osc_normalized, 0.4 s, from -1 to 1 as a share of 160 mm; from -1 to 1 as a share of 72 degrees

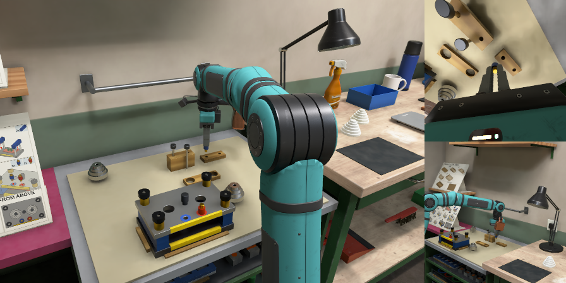R 645 -424 97, 0 0 -100, 64 -77 0, 10. Camera 8 333 601, 56 -69 -45, -77 -64 4

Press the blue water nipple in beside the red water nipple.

[-0.266, 0.401, 0.324, 0.000, 0.000, 0.000, 0.99]
